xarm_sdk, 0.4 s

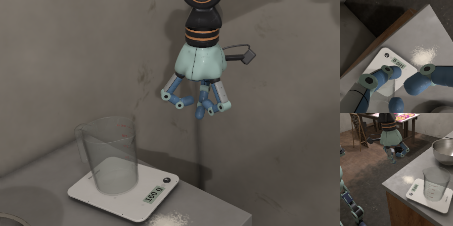R 483 249 213, 11 -2 -99, -33 94 -5, 10, tips 0 0 146, 17 10 108, -17 10 109. Camera 72 748 545, 63 -63 -45, -74 -67 -8
arm.set_servo_cartesian([482.9, 249.2, 212.5, -176.9, 5.4, -160.6])
arm.set_gripper_position(60)
arm.move_thumb(0.0, -0.3, 146.3)
arm.move_index(16.7, 9.6, 108.4)
arm.move_middle(-16.9, 9.6, 108.6)

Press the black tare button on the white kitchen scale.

arm.set_servo_cartesian([524.8, 259.3, 147.7, -172.8, 9.2, -143.6])
arm.set_gripper_position(59)
arm.move_index(16.8, 9.7, 108.9)
arm.move_middle(-17.0, 9.7, 108.5)
